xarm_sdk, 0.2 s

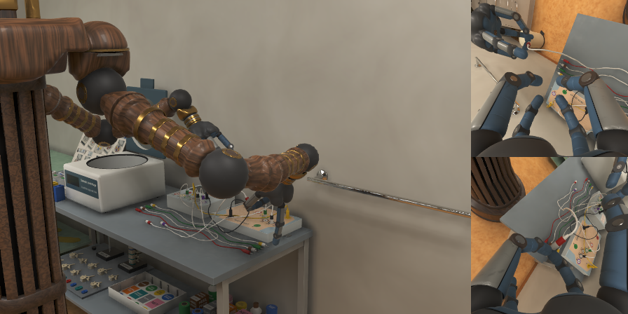R 514 -392 203, 0 71 -71, 100 -1 -1, 0, tips 0 -7 163, 127 0 171, 0 8 163, -132 0 169. L 557 -209 294, 10 -60 -80, -88 32 -36, 45, tips 0 32 179, 32 0 179, 0 -32 179, -33 0 179. Base. Camera -650 -1413 755, 71 66 -24, 68 -73 -1
right.set_servo_cartesian([514.0, -392.3, 202.7, -179.5, -45.1, 89.0])
right.set_gripper_position(0)
right.move_thumb(0.0, -7.4, 163.2)
right.move_index(126.7, 0.2, 171.1)
right.move_middle(0.1, 8.2, 163.3)
right.move_ring(-131.7, -0.1, 168.5)
left.set_servo_cartesian([556.9, -209.0, 294.4, -156.0, -29.3, -122.4])
left.set_gripper_position(196)
left.move_thumb(0.0, 32.2, 178.9)
left.move_index(32.4, -0.3, 179.2)
left.move_middle(0.0, -32.5, 178.7)
left.move_ring(-32.5, 0.1, 179.1)
base.move(0.0, 0.0, 0.0)

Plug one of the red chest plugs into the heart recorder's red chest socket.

right.set_servo_cartesian([514.1, -392.3, 202.3, -179.5, -45.2, 89.0])
right.move_thumb(0.0, 6.1, 151.2)
right.move_index(125.4, 0.2, 172.6)
right.move_middle(0.1, -12.3, 145.3)
right.move_ring(-125.3, -0.1, 172.0)
left.set_servo_cartesian([529.7, -260.5, 305.4, -148.2, -30.5, -137.7])
left.set_gripper_position(195)
left.move_thumb(0.0, 31.9, 178.9)
left.move_index(32.9, -0.2, 179.1)
left.move_middle(0.0, -32.3, 178.7)
left.move_ring(-32.8, 0.1, 179.1)
base.move(0.0, -0.1, 0.0)
